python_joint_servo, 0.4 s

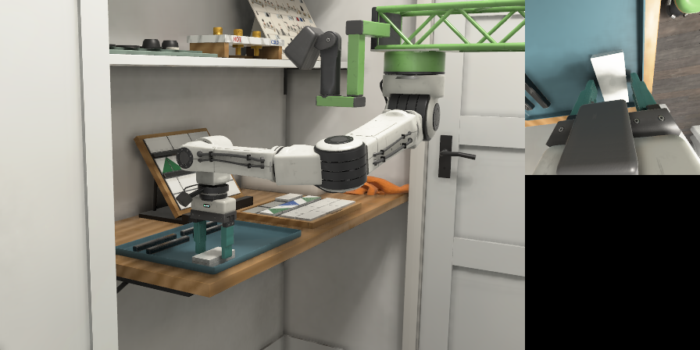R joints -98 79 91 95 -79 -90 88, 648 352 31, 0 0 -100, -100 -7 0, 63. Torso joints 393. Base. Camera -282 1457 438, 58 -80 -16, -81 -58 1
arm.servo_j([-1.708, 1.380, 1.590, 1.662, -1.379, -1.567, 1.544])
arm.gripper.move(0.063)
torso.move(0.393)
base.move(0.000, 0.000, 0.000)

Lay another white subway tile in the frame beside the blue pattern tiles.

arm.servo_j([-1.707, 1.379, 1.591, 1.660, -1.378, -1.566, 1.545])
arm.gripper.move(0.012)
